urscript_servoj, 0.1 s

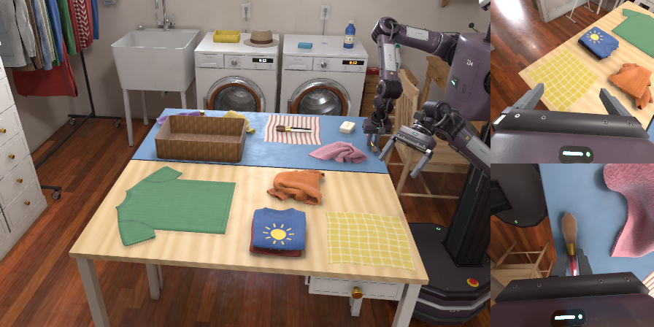R joints 105 10 -128 106 -67 6 95, 392 -102 24, -1 -25 -97, 100 -5 0, 20. L joints -3 25 9 134 10 -96 26, 480 390 208, 58 40 -71, 57 -82 0, 110. Torso joints 704. Base. Camera 975 1482 870, -1 -86 -51, -100 1 0
servoj([1.8317, 0.1706, -2.2262, 1.8560, -1.1772, 0.1079, 1.6514]) # right
rq_move(210) # right
servoj([-0.0455, 0.4393, 0.1531, 2.3394, 0.1771, -1.6726, 0.4543]) # left
rq_move(0) # left
set_torso([0.704])
set_base([0.000, 0.000, 0.0000])

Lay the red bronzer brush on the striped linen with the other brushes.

servoj([1.8854, 0.1978, -2.1868, 1.8971, -1.2166, 0.1499, 1.6555]) # right
rq_move(218) # right
set_base([0.000, 0.000, -0.0001])
